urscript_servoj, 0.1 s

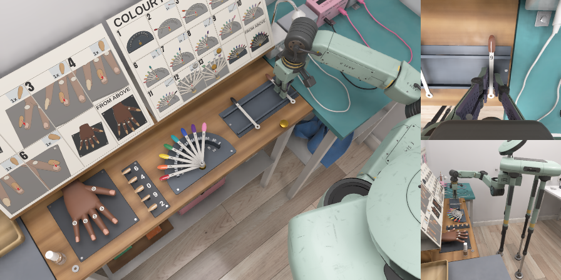R joints 62 97 -78 114 -79 98 -151, 664 -35 30, 0 0 -100, 41 -91 0, 10. Torso joints 554. Base. Camera 109 338 1048, 40 -10 -91, -24 -97 1
servoj([1.0846, 1.6852, -1.3691, 1.9894, -1.3818, 1.7064, -2.6337])
rq_move(233)
set_torso([0.554])
set_base([0.000, 0.000, 0.0000])

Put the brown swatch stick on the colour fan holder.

rq_move(254)
set_base([0.000, 0.000, -0.0001])
